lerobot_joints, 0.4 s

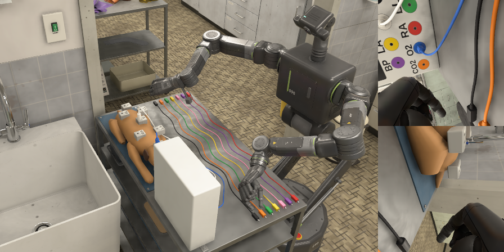R joints 89 68 -94 104 -154 84 -143, 515 -514 74, -9 -74 -67, 99 -16 3, 10, tips 15 29 124, 15 65 126, 6 44 74, -10 40 66, -22 39 60. L joints 102 35 -117 100 29 -86 42, 593 284 59, 20 83 -52, -96 26 5, 9, tips 15 -29 124, 16 -64 125, 6 -43 74, -10 -40 66, -22 -39 60. Torso joints 241. Base. Camera 1388 915 1141, -48 -64 -60, -81 58 4
{"right_j1.pos": 89.0, "right_j2.pos": 68.4, "right_j3.pos": -94.0, "right_j4.pos": 103.6, "right_j5.pos": -154.0, "right_j6.pos": 84.1, "right_j7.pos": -143.0, "right_grip.pos": 10, "right_thumb_x.pos": 14.9, "right_thumb_y.pos": 29.4, "right_thumb_z.pos": 123.9, "right_index_x.pos": 14.9, "right_index_y.pos": 65.2, "right_index_z.pos": 125.6, "right_middle_x.pos": 6.3, "right_middle_y.pos": 43.6, "right_middle_z.pos": 74.4, "right_ring_x.pos": -9.9, "right_ring_y.pos": 40.3, "right_ring_z.pos": 66.2, "right_little_x.pos": -21.6, "right_little_y.pos": 39.4, "right_little_z.pos": 59.8, "left_j1.pos": 101.6, "left_j2.pos": 34.8, "left_j3.pos": -117.2, "left_j4.pos": 99.7, "left_j5.pos": 28.9, "left_j6.pos": -86.2, "left_j7.pos": 42.3, "left_grip.pos": 10, "left_thumb_x.pos": 14.9, "left_thumb_y.pos": -29.2, "left_thumb_z.pos": 124.1, "left_index_x.pos": 15.5, "left_index_y.pos": -63.9, "left_index_z.pos": 125.3, "left_middle_x.pos": 6.4, "left_middle_y.pos": -43.4, "left_middle_z.pos": 74.3, "left_ring_x.pos": -9.8, "left_ring_y.pos": -40.3, "left_ring_z.pos": 66.1, "left_little_x.pos": -21.5, "left_little_y.pos": -39.1, "left_little_z.pos": 59.5, "t1.pos": 241.0, "forward.pos": 0.0, "left.pos": 0.0, "turn_left.pos": 0.0}

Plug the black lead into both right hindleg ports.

{"right_j1.pos": 85.3, "right_j2.pos": 66.3, "right_j3.pos": -98.4, "right_j4.pos": 102.2, "right_j5.pos": -161.8, "right_j6.pos": 84.2, "right_j7.pos": -144.3, "right_grip.pos": 10, "right_thumb_x.pos": 15.0, "right_thumb_y.pos": 29.2, "right_thumb_z.pos": 123.9, "right_index_x.pos": 15.4, "right_index_y.pos": 65.2, "right_index_z.pos": 124.9, "right_middle_x.pos": 6.2, "right_middle_y.pos": 43.6, "right_middle_z.pos": 73.9, "right_ring_x.pos": -9.8, "right_ring_y.pos": 40.2, "right_ring_z.pos": 65.8, "right_little_x.pos": -21.5, "right_little_y.pos": 39.6, "right_little_z.pos": 59.5, "left_j1.pos": 97.7, "left_j2.pos": 30.8, "left_j3.pos": -115.1, "left_j4.pos": 93.4, "left_j5.pos": 30.4, "left_j6.pos": -91.4, "left_j7.pos": 48.1, "left_grip.pos": 10, "left_thumb_x.pos": 15.0, "left_thumb_y.pos": -29.1, "left_thumb_z.pos": 124.2, "left_index_x.pos": 15.4, "left_index_y.pos": -64.4, "left_index_z.pos": 125.3, "left_middle_x.pos": 6.3, "left_middle_y.pos": -43.1, "left_middle_z.pos": 74.1, "left_ring_x.pos": -9.8, "left_ring_y.pos": -40.3, "left_ring_z.pos": 65.8, "left_little_x.pos": -21.2, "left_little_y.pos": -38.9, "left_little_z.pos": 58.8, "t1.pos": 241.1, "forward.pos": 0.0, "left.pos": 0.0, "turn_left.pos": 0.0}
